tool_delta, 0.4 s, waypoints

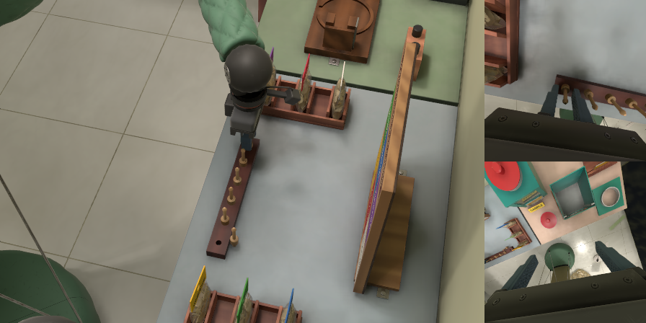R -149 723 173, 0 100 0, -43 0 -90, 110. L 6 1155 883, 0 100 0, -25 0 -97, 26. Base. Camera 1950, 0 81 58, 100 1 0

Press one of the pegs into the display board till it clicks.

R500501500 L500500500500500500474 B500499500
